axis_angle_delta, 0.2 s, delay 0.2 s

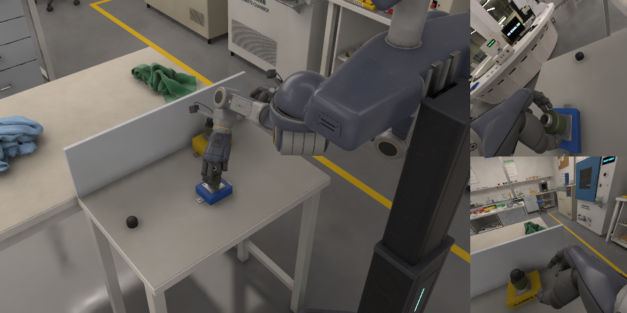R 605 -105 173, 42 58 -70, 81 -59 0, 29, tips 15 16 124, 15 77 125, 7 44 74, -10 40 66, -22 39 59. L 496 129 86, 0 0 -100, 55 -83 0, 53, tips 15 -13 124, 24 -80 125, 7 -81 126, -10 -40 66, -22 -39 60. Base. Camera -431 804 1119, 59 -49 -64, -64 -77 0

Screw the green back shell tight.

right position: -0.1 0.0 0.0; gripper: 2.9; thumb: 0.0 0.0 0.0; index: 0.0 0.0 0.0; middle: 0.0 0.0 0.0; ring: 0.0 0.0 0.0; little: 0.0 0.0 0.0
left position: 0.0 0.0 0.0; rotation: -0.01 0.01 1.00 1.6; gripper: 5.1; thumb: 0.0 -0.3 0.0; index: 0.0 0.2 0.0; middle: 0.0 0.3 0.0; ring: 0.0 0.0 0.0; little: 0.0 0.0 0.0
base: 0.0 0.0 0.0
